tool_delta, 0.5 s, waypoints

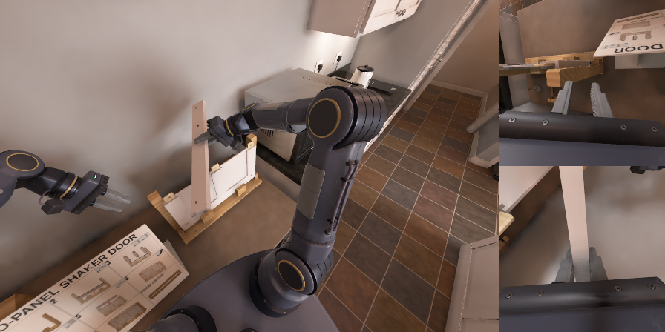R -181 404 469, -89 45 -5, -43 -87 -26, 19. L -398 470 253, 49 87 10, -72 47 -51, 27. Base. Head -29 49. Camera 1597, 0 75 66, 100 0 0

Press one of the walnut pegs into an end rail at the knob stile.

R500501500500500500482 L497700533492515451500 B500500500 E500500
